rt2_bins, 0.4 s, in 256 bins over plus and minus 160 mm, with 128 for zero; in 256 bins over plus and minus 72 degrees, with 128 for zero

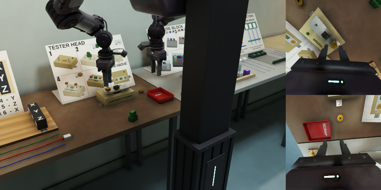R 445 -214 117, 0 0 -100, 100 -1 0, 42. L 481 46 110, 0 0 -100, -70 71 0, 36. Base. Camera -576 530 602, 75 -49 -44, -55 -84 -1

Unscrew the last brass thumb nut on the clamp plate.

0 128 128 128 128 128 128 157 128 129 122 128 128 83 172 128 128 128
